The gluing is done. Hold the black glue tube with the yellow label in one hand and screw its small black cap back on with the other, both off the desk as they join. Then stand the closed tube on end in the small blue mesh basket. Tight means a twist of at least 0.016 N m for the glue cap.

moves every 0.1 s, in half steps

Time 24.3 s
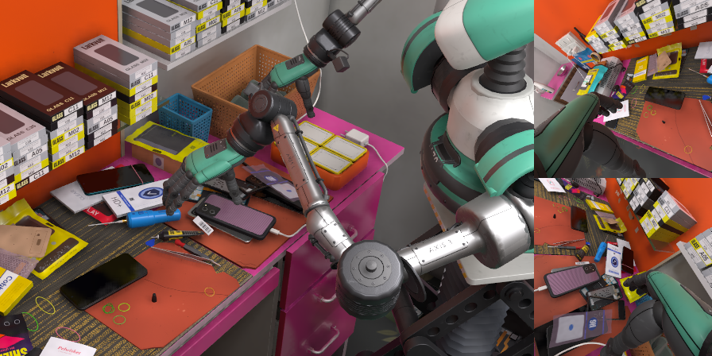C537 R530758654500600501401500486096t515488623i521606624m504606625r487607622l472604602e614654678 L491741553499600500599501514096t515512623i521394624m504394625r487393622l472396602e554720485

hold
Lm500502500
Li498500500m500519499r500511501l500502501
Li496500500m500544485r500542494l502524507
Li495500500m501555462r502563467l506554496
Lm502540457r503550448l507561468
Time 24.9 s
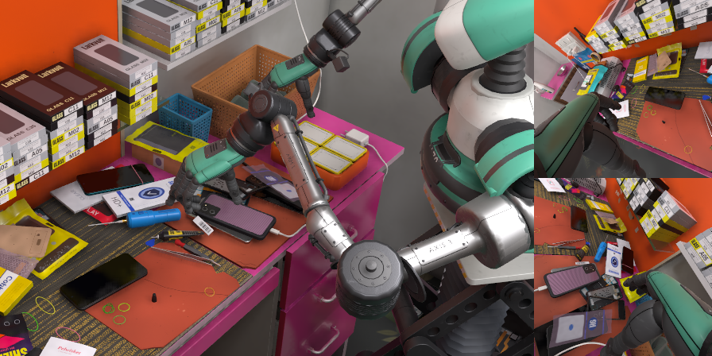C537 R530758654500600501401500486096t515488623i521606624m504606625r487607622l472604602e614654678 L491741553499600500599501514076t515512623i517395624m505448599r488450602l476438605e554720485

Li498500500m502517470l505538455
Lm501504488l501511465
Lm500501494l500500486
Lm500500495r500499495l501500495
Ll501499497
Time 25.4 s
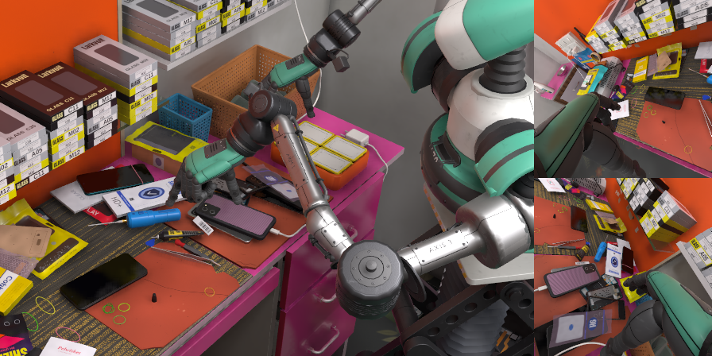C537 R530758654500600501401500486096t515488623i521606624m504606625r487607622l472604602e614654678 L491741553499600500599501514072t515512623i515394624m506456575r490460568l479462562e554720485

Ri501500500r500489501l500498501 Ll500499497
Ri502500500m501500500r500458494l502476507 Ll500499499
Ri502500500m502500500r502437467l506446496
Rm502500500r503450448l507439468
Rl505462455
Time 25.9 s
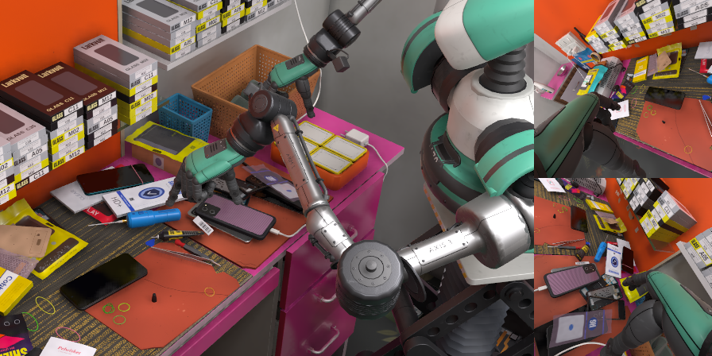C537 R530758654500600501401500486096t515488623i523605624m506606625r490540580l478541586e614654678 L491741553499600500599501514072t515512623i515394624m506456574r490459566l479461560e554720485

Rl501489465
Rl500500486
Ri500498501r500501495l500502494
R485508487500506500500t500506501i500491501m500494500 L496508500500504500500t500494502i500505502
R463518469499516498500t500511501i500486501m500488500 L489520501500508500500t500489502i500511502
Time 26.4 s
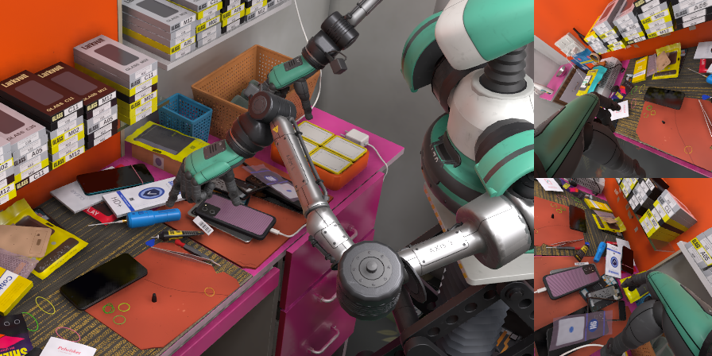C537 R528759653500600501401500489095t515491624i523599626m506603625r490540567l478539560e614657680 L490742553499600500599501512068t515509624i515397625m506456574r490459566l479461560e554720485

R439528451499524498500t500512501i501488500m500488500 L484532503500512500500t500489501i500511501
R424532443499530498500t500513500i501490500m500488500 L478538506500516500500t500489500i500512500
R418536434500534500500t500512500i500489500m500488500 L475544503500518500500t500491499i500510499
R418536433500534500500t500513500i500489500m500488500 L474548501500520500500t500490500i500512500
R418536433500534500500t500513500i500489500m500488500 L475550503502522499500t500488500i500512500
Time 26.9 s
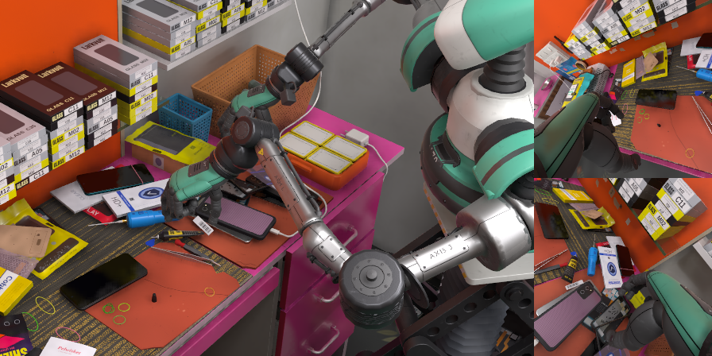C537 R508768637502600499401502517055t515511624i524580626m506583625r490540566l478539560e592692694 L484753554500600499600500497040t515492625i515417625m506456574r490459566l479461560e556724484

R418538433500536500500t500511500i500490500m500488500 L475548503503522501500t500488500i500512500
R418540433500536500500t500509500i500494500m500495500 L473550504501520502500t500490500i500512500
R418540433499534498500t500502500i500496500m500495500 L473550504500520500500t500491500i500511500
R420538434499534498500t500502500e411600405 L475550503500520500500t500491500i500504500
R423536435500536500500t500503499i500497499m500497499r500500499l500500499e417572400 L475548503501520502500t500498500
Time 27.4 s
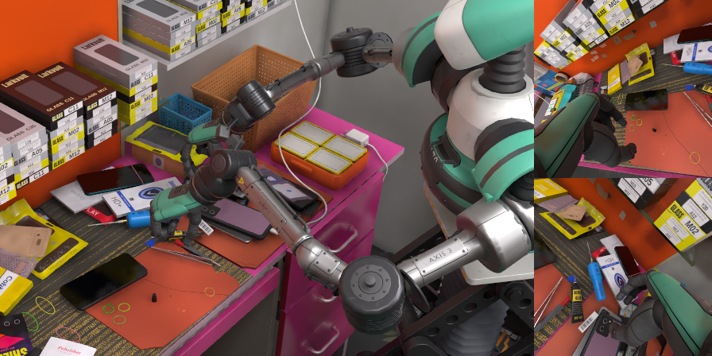C537 R487778620503600497412504547036t515521624i524571626m506572625r490540566l478539560e567731677 L477767555500600499598500478017t515476625i516432625m506456574r490459566l479461560e557728485

R436530444500538500500t501512497i499494498m500494498r500500497l500500498 L475548503501520502500t501491498i501512497m500500499r500500499l500500499
R452524459500538500500t500502500i500499500m500499500r500500499l500499500 L474548506502522499500t500498500i500503500m499500500r500501500
R468516473500538500500t500497501i500503501m500501501r500500501 L476550505502522499500t500493499i500505499m500500499
R477510484499538498500 L474548506501520502500t501481495i502515495m500500498r500500498l500499498
R483508488499538498500i500502500 L475550503501520502500t500497499i500502499m501500500r500499500l500500501e493504519
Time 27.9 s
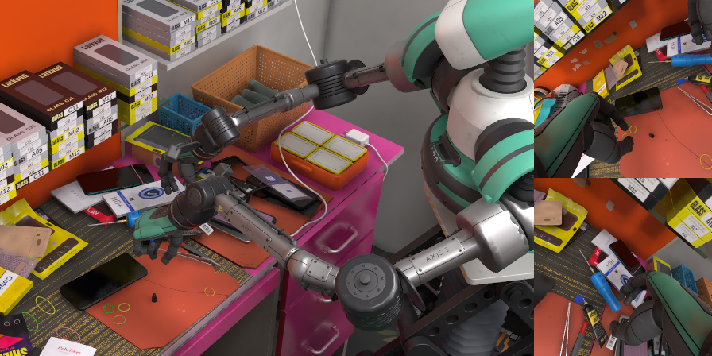C537 R477783612503600495433506574034t515523624i524571626m506571625r490540566l478539560e553740657 L470780556500600500592500460000t516462622i517446622m506456573r490460565l479461558e557731490

R483508488499538498500 L478550504500518500500t499506501i498492502m500500501l500500501
R484508485499538498500 L479546503500516500500t499511503i498488504r500500501
R482506486499538498500 L484544503501512502500
R485508487499538498500 L489542501501508502500
R485512487499538498500 L496542502
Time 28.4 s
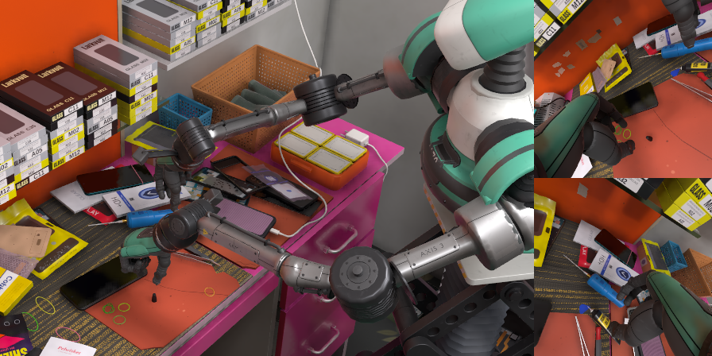C537 R473785608503600493463508592034t515522624i524572625m506571625r490540566l478539560e547742643 L466792557500600500586500449012t515472624i515435626m506456574r490460566l479461559e555733496

R489526490500530500500 L500538500500502500500
R492546493500520500500 L500532500
R496556497500510500500e500506482 L500528500
R500554500 L501526502
R500536500 L503516501
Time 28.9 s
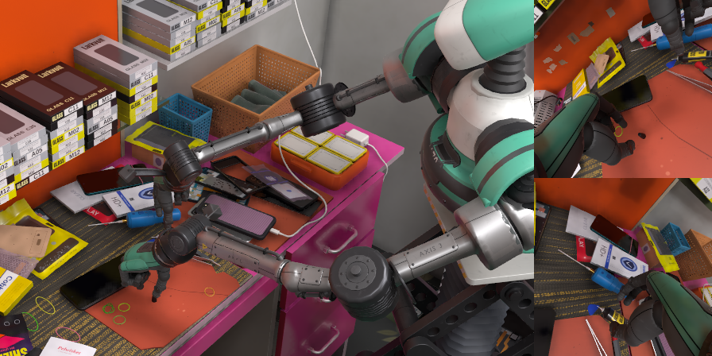C537 R471797607503600492475508597034t515522624i524572625m506571625r490540566l478539560e546743635 L466800557500600500586500449012t515472624i515435626m506456574r490460566l479461559e556735499

R500518500 L502506499
hold
hold
R503500501 L501502502
R511514506 L508514507
R518530509 L515530513
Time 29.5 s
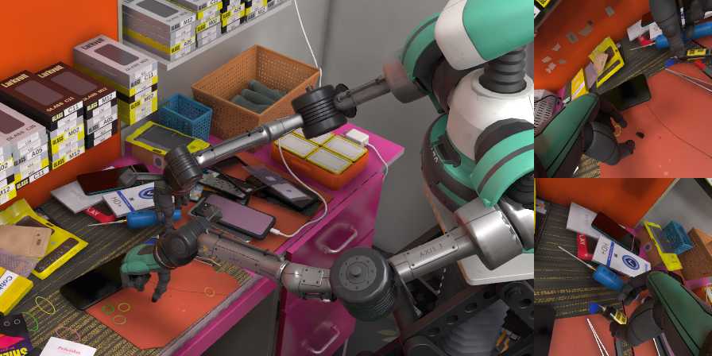C537 R472800607502600492475508596034t515522624i524572625m506571625r490540566l478539560e547745635 L467801557500600500586500449012t515472624i515435626m506456574r490460566l479461559e557736500

R517536508 L512536512
R508534503 L504530505
R503528501 L500516500
R502522499
Li500498500
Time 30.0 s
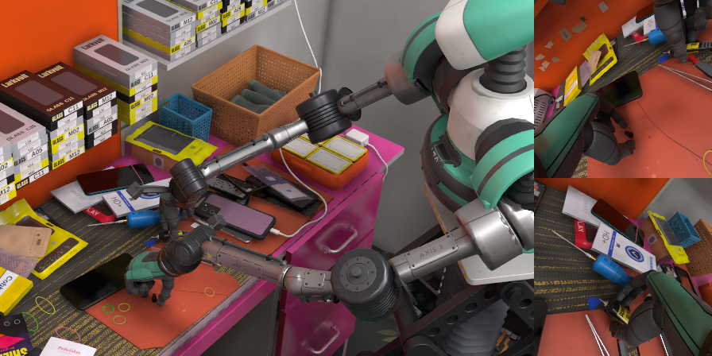C537 R474808608502600492475508596034t515522624i524572625m506571625r490540566l478539560e549747635 L468807559499600500586501449011t515472624i515436625m506456574r490460566l479461559e557738502

R500504500
R500504500
Li500498500
hold
R500508500m501501500 Li499498500
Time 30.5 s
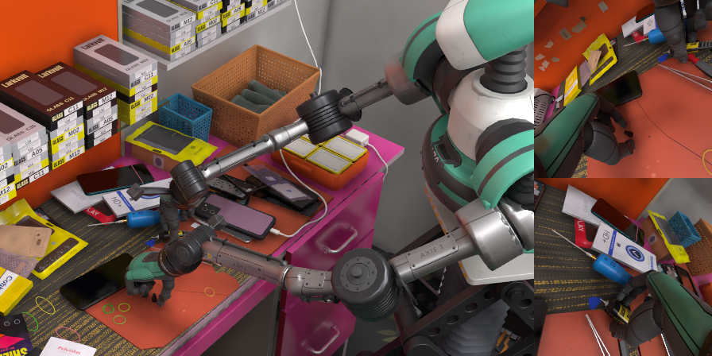C537 R474808608502600493475508596034t515522624i523571625m506571625r490540566l478539560e549747635 L468807559500600500586500449011t515472624i515435625m506456574r490460566l479461559e557738502

R500514500
Li499498501
Ri501501501
Rm500502501
hold
Rt499501500i501502501m500502501 L500506500
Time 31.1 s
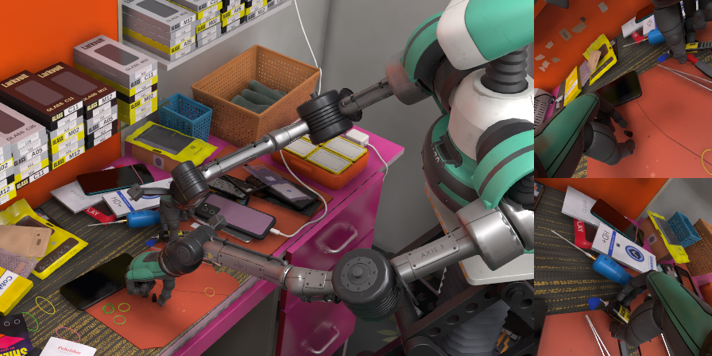C537 R474808609501600493475507597034t515522624i523570625m507571625r490540566l478539560e549747635 L468807559499600500586501449012t515472624i515434625m506456574r490460566l479461559e557739502

R499506498 L502502499
R500502496m500503501 L503498501
R498500496497500499500i501502501 L503498501
hold
Li500501500
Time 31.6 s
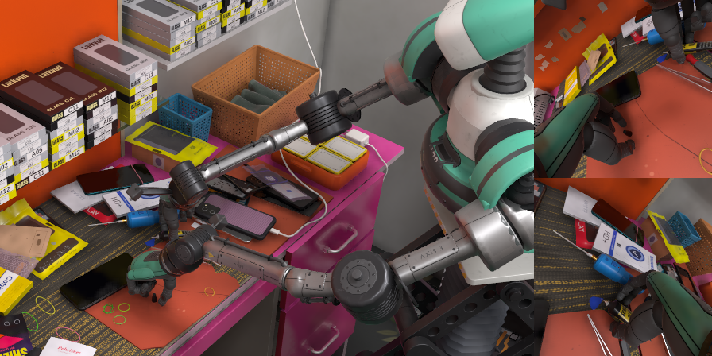C537 R474808608502600493475507597035t515523624i524572626m507573626r490540566l478539560e549747635 L469806559500600500586500449013t515472624i515433626m506456574r490460566l479461559e558739501

Rt500502500i500498500m500497500 Lt500497500i501505500
Rt501504499i500496499m500498499 Lt500495499i501507498
Rt501511498i499492498m499494498r500500498l501501498 Lt501485496i502516495m500500498r500500498l500500498
Rt502518495i499489497m499491497r500500497l501501497 Lt500498499i500504499m500500501r499500500l501500500
Rt501516496r500500497 Lt501493498i501508498m500500499r500500499l500500499
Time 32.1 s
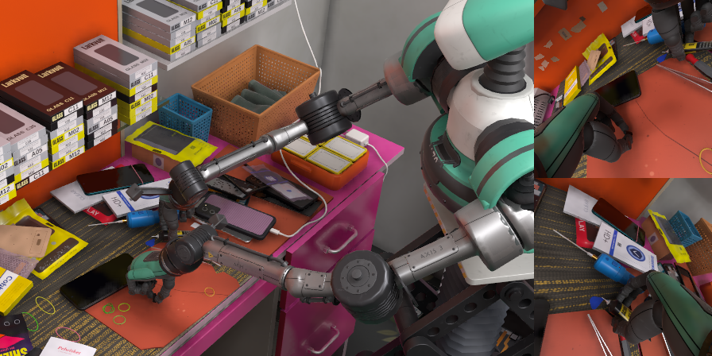C537 R474808608502600492475508597021t515531623i524566625m506567624r490540564l479539558e549748635 L469806559500600500586500449000t515464623i516444623m506456573r490460565l479461558e558739501

Rt500493502i500503501m500502502r500500502l500500502 Lt501487496i502513495m500500497r500500497l500500497
Rt499491502i500504501m501503502r500500502l500500502 Lt501487496l501500497
Rt499491502i500504501r500500502 Lt501491497i502508497m500500497r500500497l501499497
Rt500496501i500503501l500500501 Lt501495499i501505499m500500497r500500497l501499498
Rt500501500 Lt500498500i500502500m500500497l500500498
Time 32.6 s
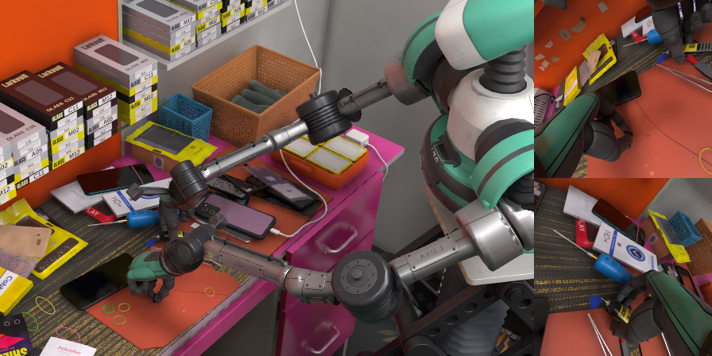C537 R474808608502600492475508596031t515523625i524569625m507569625r490540566l479539559e549747635 L469806559500600500586500449000t515463623i517445624m506456569r490460561l479460555e558739501

Lt500501500i499500500m500500497r500500497l500500498
Rt500506499i500497500m500497500 Lt501499500m500500497r500499498l500499498
Rt500507500i500494500m500494500 Lt501497499i500502499
Rt500506500i500494500 Lt501495499i501504499m500499498r500499499l500499499
Rt500499500i500493500m500499500 Lm500499498r499499499
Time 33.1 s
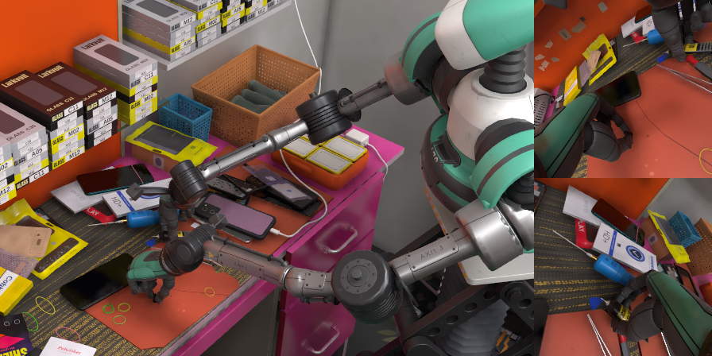C537 R474808608502600492475508597023t515528625i524565626m507566626r490540566l479539560e549747635 L469806559500600500586500449000t515464623i516445624m506456565r490459558l479459552e558739501

Rt500504499i500498499m499498499
Rt501509497i499497498m499496498r500500498l500500498 Lr500499499
Rt501511497r500500497l501500497 Li500504499r500499499
Ri499496499m500496499
Rt501508498r500500497l501501497
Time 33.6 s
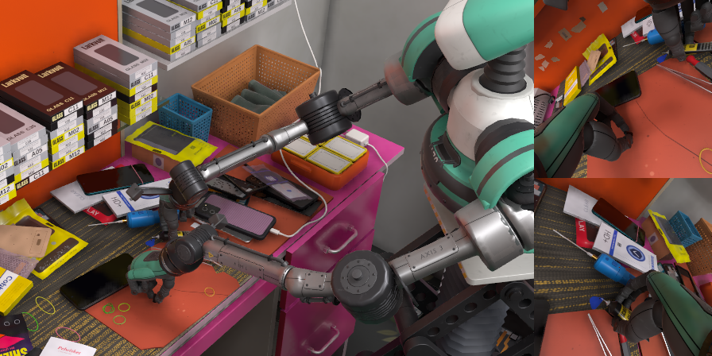C537 R474808608502600492475508596020t515530624i523564625m506565625r490540563l479539557e549747635 L469806559500600500586500449000t515463623i516445624m506455564r490458557l478459552e558739501

Rm500495498r500500497
Rl500500498
Rr500500497l500500498 L500498500
R495500498 L500490500
R489498496m500496499r500501498l500501498 L500478500
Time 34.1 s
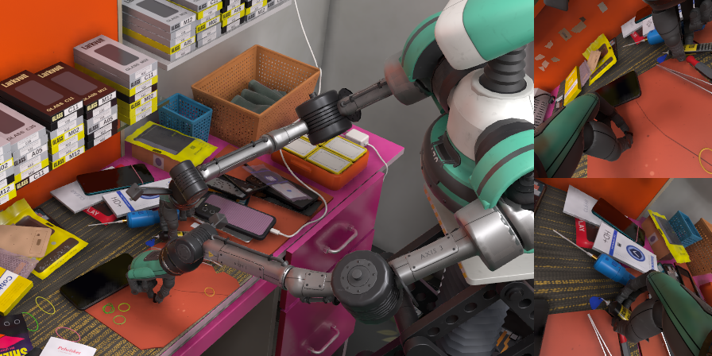C537 R473808608502600492475508597020t515530624i523564625m506564625r491540559l479540554e549747635 L469806559500600500586500449000t516463623i516445624m506455564r490458557l478459552e558738501

R487494495 L500464500
R486486498 L500456500
R488474497t500507499r499501499l500501499 L500452500
R492462497 L500456500e492480484
R495448498 L500472500
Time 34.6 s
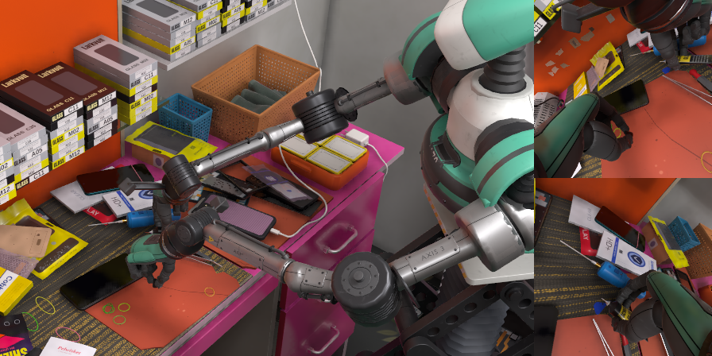C537 R470803607502600492475508596020t515530624i523564625m506565625r490542557l478542552e547745633 L469795559500600500586500449000t516463623i516445624m506455564r490458557l478459552e557735496

R498444501t500508498i500496499r500501499
R500462500
hold
R500498500
hold
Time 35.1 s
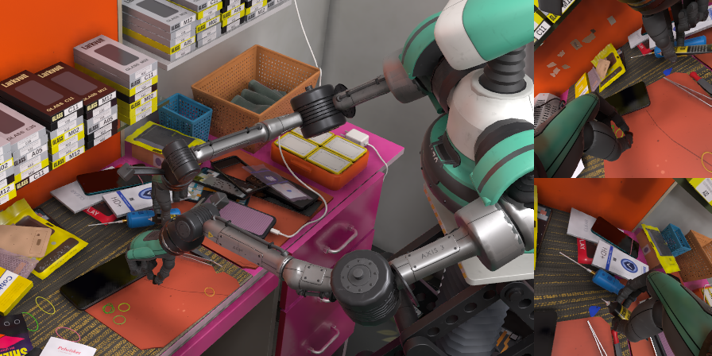C537 R470796607502600492475508596020t514530624i524564625m506565626r490542557l478542552e546744635 L469794559500600500586500449000t516463623i516445624m506455564r490458557l478459552e556734496

R500494500 L502498499
R500468500500498500500 L507492501504500503500
R502442499498494501500e491482519 L513488500505500506500
R506446493495484503500 L518484500507500510500
R509470487490472502500 L521480501508500512500
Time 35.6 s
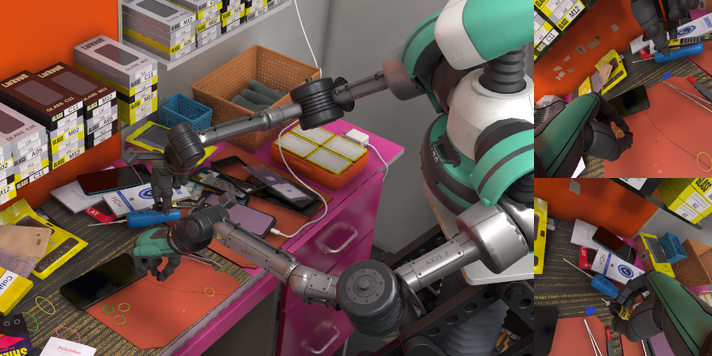C537 R471786606501599490467510594020t514530624i524564625m506565626r490542557l478542552e545741638 L471791559495600504586506449000t516463623i516445624m506455564r490458557l478459552e558736492

R510486484488466503500 L522478501508498512500
R510490484486464504500 L523476502508498512500
R510492484487464506500 L525476502509500514500
R508494485487464506500 L525476502509500515500
R508492483486464504500 L527476501509500515500
